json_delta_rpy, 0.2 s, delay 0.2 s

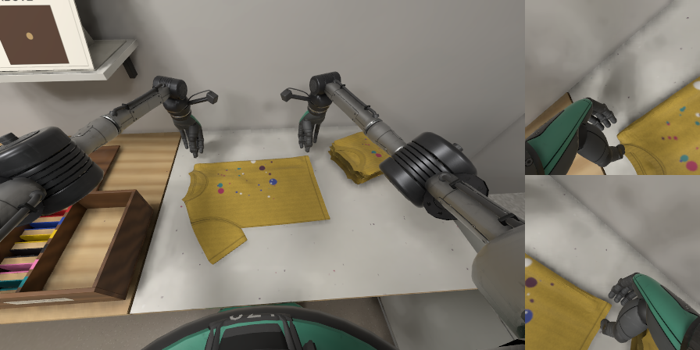R 605 -203 893, -50 1 -87, 87 -1 -50, 40, tips 15 20 124, 21 74 125, 4 74 125, -12 75 122, -28 76 109. L 609 171 894, -51 1 -86, -86 1 51, 40, tips 15 -19 125, 21 -74 126, 4 -74 125, -12 -75 122, -28 -77 109. Base. Head -5 48. Camera 102 -7 1372, 63 -6 -78, -9 -100 0

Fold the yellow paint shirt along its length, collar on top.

{"right": {"position": {"x": -8.6, "y": 0.4, "z": 9.9}, "rotation": {"roll": -0.2, "pitch": -1.7, "yaw": 0.0}}, "left": {"position": {"x": -8.2, "y": 0.0, "z": 9.7}, "rotation": {"roll": 0.4, "pitch": -2.1, "yaw": 0.0}}}
